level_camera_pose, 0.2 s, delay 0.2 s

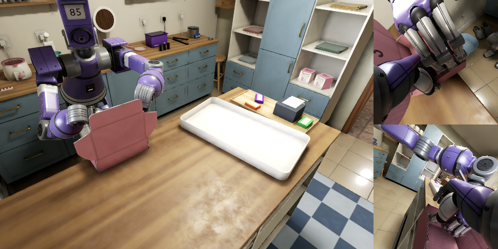R -261 598 820, 38 86 33, 74 -50 44, 41, tips 15 19 125, 21 75 125, 4 75 125, -13 75 122. L -191 649 775, 27 94 21, 74 -35 57, 6, tips 15 -38 122, 21 -59 124, 4 -60 124, -13 -58 121. Base. Camera 685, 2 60 80, 100 -3 0
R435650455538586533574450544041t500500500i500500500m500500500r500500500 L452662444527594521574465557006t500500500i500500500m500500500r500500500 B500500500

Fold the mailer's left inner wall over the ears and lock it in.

R435654453539586532576450542041m500500501r500500499 L452663444528594521574465557000t500493498i500505498m500504499r501502500
